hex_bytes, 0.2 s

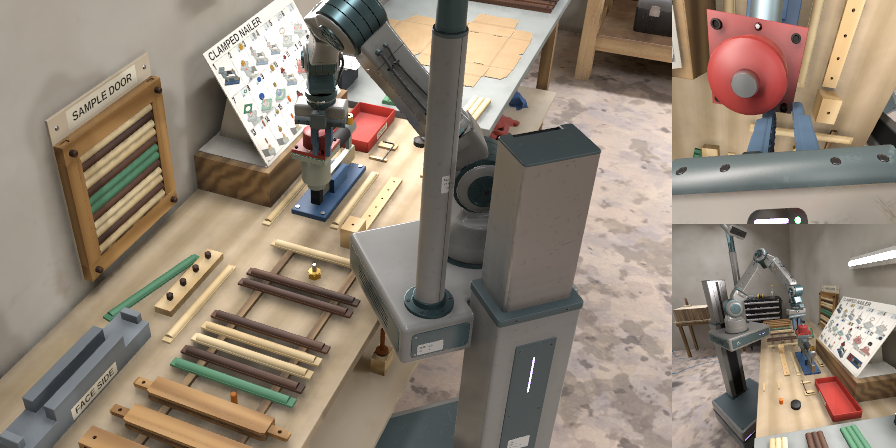R -36 987 1622, 0 100 0, 98 0 -17, 17. Base. Camera 1179, 0 59 81, 100 1 0

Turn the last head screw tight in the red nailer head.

8088168037FB80531ACCC800800800
